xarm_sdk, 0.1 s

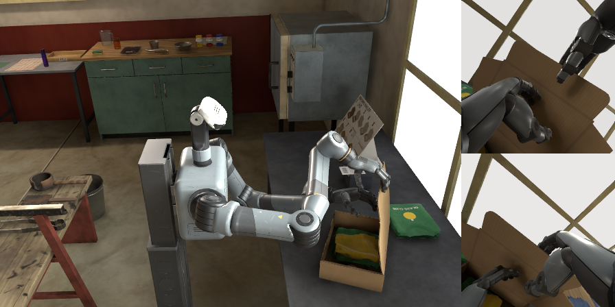R 653 -26 354, 26 -8 -96, 91 -31 28, 60, tips 17 8 123, 27 85 125, 6 85 124, -16 85 121. L 640 -26 253, 41 -89 -17, -89 -36 -27, 60, tips 17 -9 123, 27 -85 125, 6 -85 125, -16 -85 121. Base. Camera 191 -1305 1210, -3 87 -48, 100 1 -4
right.set_servo_cartesian([652.7, -26.0, 353.8, 163.9, -0.3, 71.3])
right.set_gripper_position(534)
right.move_thumb(16.8, 8.3, 123.3)
right.move_index(27.1, 85.1, 124.5)
right.move_middle(5.6, 85.1, 124.4)
right.move_ring(-16.0, 85.2, 121.2)
left.set_servo_cartesian([639.7, -25.6, 253.3, -122.5, -71.4, -124.0])
left.set_gripper_position(531)
left.move_thumb(16.7, -8.6, 123.5)
left.move_index(27.0, -85.0, 124.5)
left.move_middle(5.6, -85.2, 124.5)
left.move_ring(-16.0, -84.8, 121.3)
base.move(0.0, 0.0, 0.0)

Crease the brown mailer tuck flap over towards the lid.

right.set_servo_cartesian([652.6, -22.0, 356.4, 163.4, -0.3, 69.6])
right.set_gripper_position(532)
right.move_thumb(16.9, 8.4, 123.3)
right.move_index(26.8, 84.7, 124.5)
right.move_middle(5.6, 85.4, 124.5)
right.move_ring(-16.2, 85.5, 120.5)
left.set_servo_cartesian([642.5, -44.2, 258.1, -118.9, -69.3, -129.4])
left.set_gripper_position(533)
left.move_thumb(16.8, -8.9, 123.4)
left.move_index(26.8, -85.5, 124.5)
left.move_middle(5.6, -85.4, 124.5)
left.move_ring(-15.7, -85.0, 121.3)
